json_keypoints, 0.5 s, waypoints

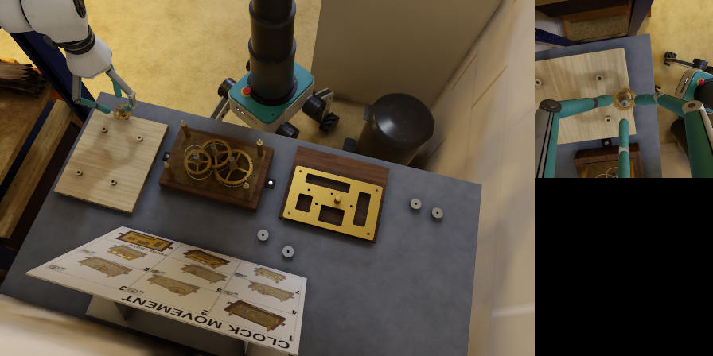R 566 26 74, 0 0 -100, -98 21 0, 37, tips 0 -25 199, 21 13 199, -21 12 199. Base. Camera 719 621 872, -28 -25 -93, -67 75 0
{"arm": {"points": [565.8, 26.8, 193.8, 593.4, 20.3, 73.8, 538.0, 32.3, 73.8], "thumb": [0.0, -24.9, 199.2], "index": [21.2, 12.5, 198.9], "middle": [-21.3, 12.5, 199.4]}, "base": [0.0, 0.0, 0.000]}

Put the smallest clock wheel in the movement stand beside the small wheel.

{"arm": {"points": [565.3, 25.4, 172.5, 592.8, 18.9, 52.5, 537.6, 30.8, 52.5], "index": [21.2, 12.6, 198.9], "middle": [-21.4, 12.5, 199.3]}, "base": [-0.1, 0.1, 0.000]}
